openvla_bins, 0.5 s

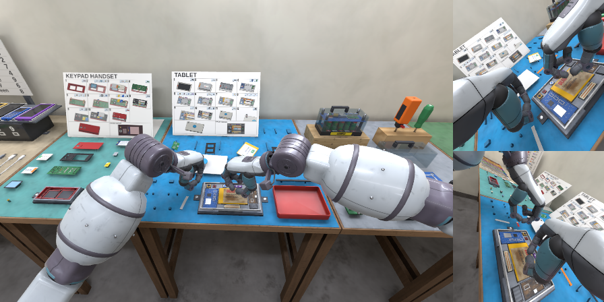R 30 131 686, -14 77 63, -74 -50 45, 0, tips 24 46 135, 27 69 138, 9 55 82. L -106 109 707, 6 75 65, -38 62 -68, 0, tips 24 -49 134, 28 -66 136, 9 -54 93. Base. Camera 555, 0 -80 -60

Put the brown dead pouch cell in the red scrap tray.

123 127 126 122 184 159 77 129 117 130 126 139 129 127 128 132 146 134 121 133 187 165 0 129 126 128 129 130 128 128 128 123 128 128 128
